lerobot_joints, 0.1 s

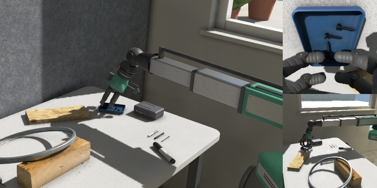R joints -38 185 182 16 -69 -129, 747 627 773, 12 42 -90, -96 27 0, 13, tips 18 -14 130, 18 15 130, -18 15 131, -18 -14 131. Torso joints 664. Camera -1051 852 1571, 91 -19 -38, -17 -98 8
{"j1.pos": -38.1, "j2.pos": 185.1, "j3.pos": 182.3, "j4.pos": 16.0, "j5.pos": -69.0, "j6.pos": -129.0, "grip.pos": 10, "thumb_x.pos": 18.4, "thumb_y.pos": -14.1, "thumb_z.pos": 130.2, "index_x.pos": 18.4, "index_y.pos": 14.5, "index_z.pos": 130.5, "middle_x.pos": -18.4, "middle_y.pos": 14.7, "middle_z.pos": 130.8, "ring_x.pos": -18.4, "ring_y.pos": -14.2, "ring_z.pos": 130.8, "t1.pos": 664.1}

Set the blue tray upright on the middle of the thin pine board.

{"j1.pos": -36.9, "j2.pos": 173.4, "j3.pos": 170.6, "j4.pos": 21.1, "j5.pos": -64.5, "j6.pos": -132.1, "grip.pos": 10, "thumb_x.pos": 18.4, "thumb_y.pos": -14.0, "thumb_z.pos": 130.2, "index_x.pos": 18.4, "index_y.pos": 14.8, "index_z.pos": 130.5, "middle_x.pos": -18.4, "middle_y.pos": 14.8, "middle_z.pos": 130.7, "ring_x.pos": -18.4, "ring_y.pos": -14.0, "ring_z.pos": 130.9, "t1.pos": 664.1}
